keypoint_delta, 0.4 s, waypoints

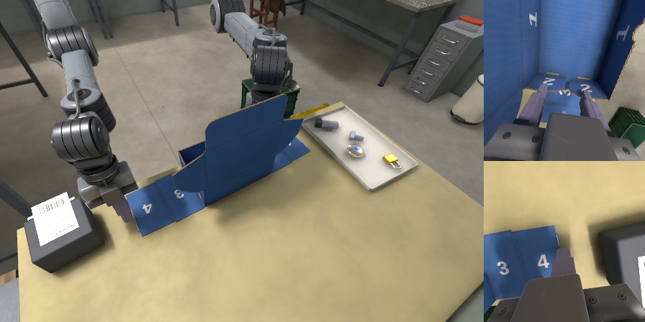R -240 522 275, 12 98 -18, -84 0 -54, 0. L 70 471 482, 1 100 -2, -51 2 86, 57. Base. Camera 555, 3 76 65, 100 -4 0

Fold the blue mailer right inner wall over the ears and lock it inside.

R498503500499500501499499501 L499514501495498509500502501 B500500500
